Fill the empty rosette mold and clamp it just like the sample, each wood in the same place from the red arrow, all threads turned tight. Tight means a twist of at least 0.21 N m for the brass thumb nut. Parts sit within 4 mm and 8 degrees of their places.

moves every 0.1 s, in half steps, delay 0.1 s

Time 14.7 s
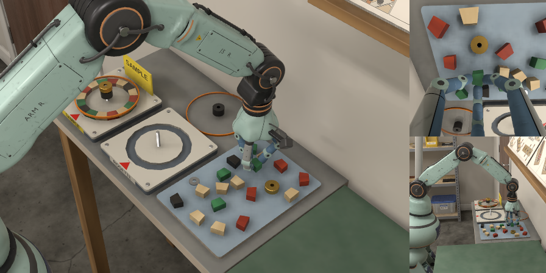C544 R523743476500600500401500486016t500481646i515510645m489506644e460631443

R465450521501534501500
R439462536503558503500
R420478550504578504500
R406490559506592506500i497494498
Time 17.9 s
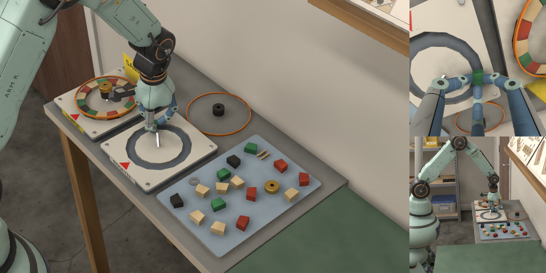C544 R467748509497600508519492598017t500481646i515509646m490506644e436620457

R500500503490500496500t500497500i502501500m497502501
Ri502501499m497502500
Rt500498500
Ri502501500m496503501
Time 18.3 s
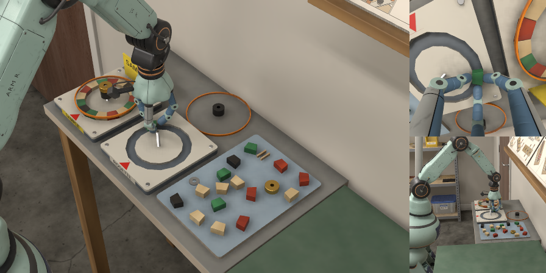C544 R467748510499600500519500598021t500478646i517510646m488507644e435622460

Ri502501501m494503502
Rt500499500i502501501m494503502
R500490500i502501501m495503502
R500478500t500497500i503501500m496503501
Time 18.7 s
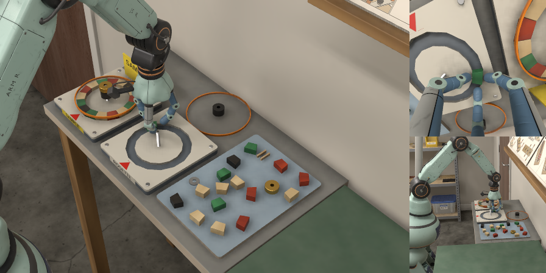C544 R467748510499600500519500598027t500477646i519511646m483510645e435622460

R500464500t500498501m497502501
R500454497i502501500
R506450486500504500500
R515454470500508500500
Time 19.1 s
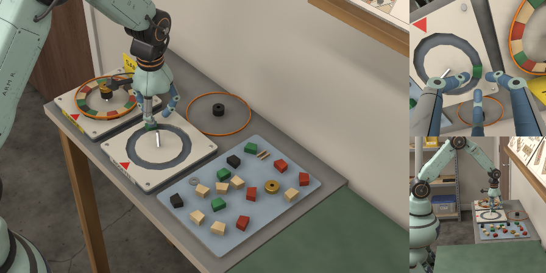C544 R467741510499600501519500598034t500475647i522512646m479512646e433618457

R528466446500516500500
R539480423499522501500
R548492406497526500500
R552498396499528499500
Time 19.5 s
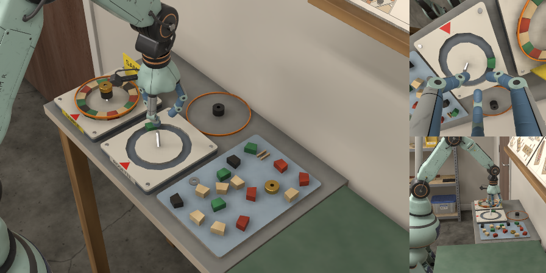C544 R473733499499600501529499596034t500475647i522513646m479513647e433612448

R555500391499530499500
R557500388499532499500
R557504388500532500500
R556510389500530500500
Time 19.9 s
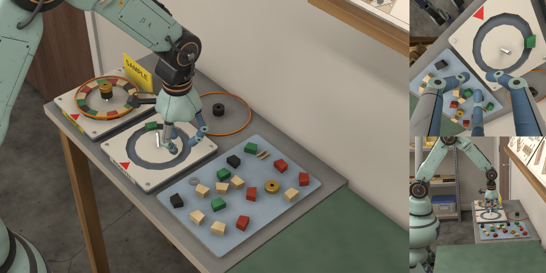C544 R484733475500600501550499587034t500475647i522513646m479513647e436609438

R557516388497532500500
R554524388497532500500
R550528398499528499500
R546530411499524499500
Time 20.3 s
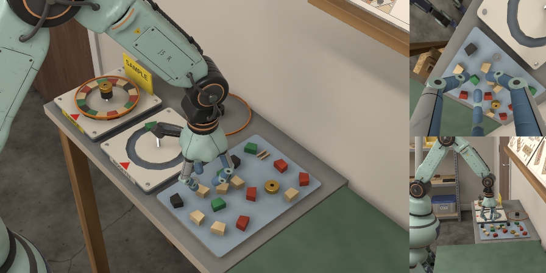C544 R497736451499600501569500572034t500475647i522513646m479513647e442610429

R536530429499520499500
R525526449499514499500
R513520473497508500500
R506514491
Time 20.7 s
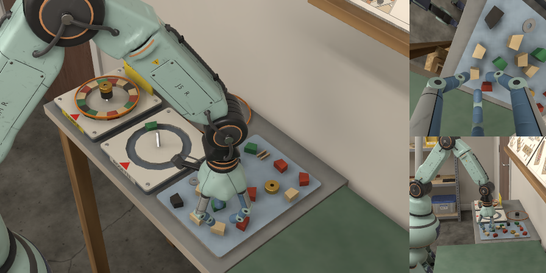C544 R505742435500600501579500561034t500475647i522513646m479513647e450613424

R501506499499500499500
hold
hold
hold
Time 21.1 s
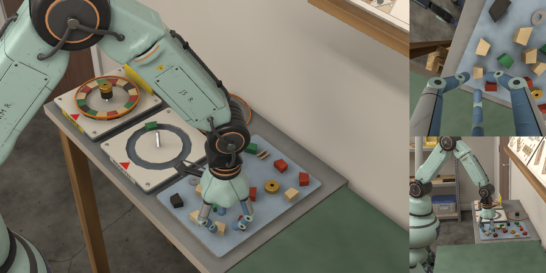C544 R505744433500600500580500560034t500475647i522513646m479513647e451614424

hold
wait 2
R501512501
R500522503t500502500i499500500m501499500
R500524503t500505498i495497498m505497498
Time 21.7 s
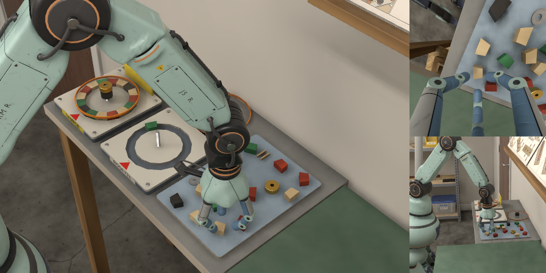C544 R505745434500600500580500560034t500475647i522513646m479513647e452615424

R500520500t500504500i496498500m504498500
R501512499t500502500i499499500m501499500
R500504500t500504499i496498499m504498499
R500502500t500501500i499499500m501499500
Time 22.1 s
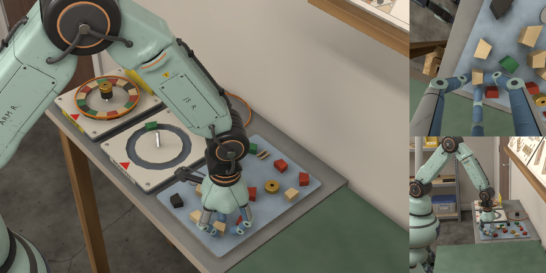C544 R505749434500600500580500560026t500479647i519511646m482511646e454617425

Rt500504498i495497498m505497498
Rt500504498i495497498m505497498
hold
hold
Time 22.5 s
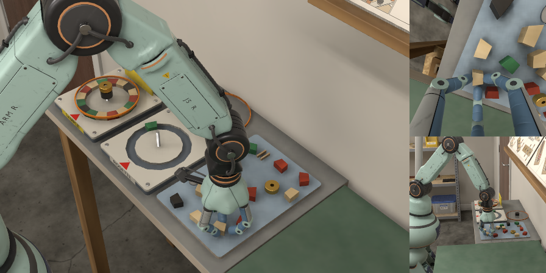C544 R505749434500600500580500560020t500481645i516510645m486508645e455617425

R500488500t500503499i497496498
R500474500
R500456500
R500444500
